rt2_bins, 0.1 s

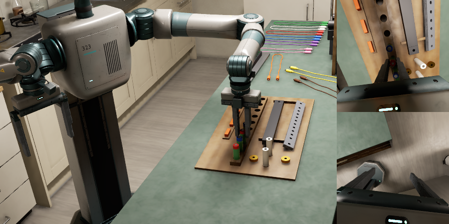R 456 -393 267, 0 0 -100, 0 -100 0, 128. L 606 246 66, 0 0 -100, 89 45 0, 26. Base. Camera 1668 -799 960, -73 50 -47, 61 78 -11

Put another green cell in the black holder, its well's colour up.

0 128 128 128 128 128 128 0 128 128 128 128 128 128 255 128 128 128
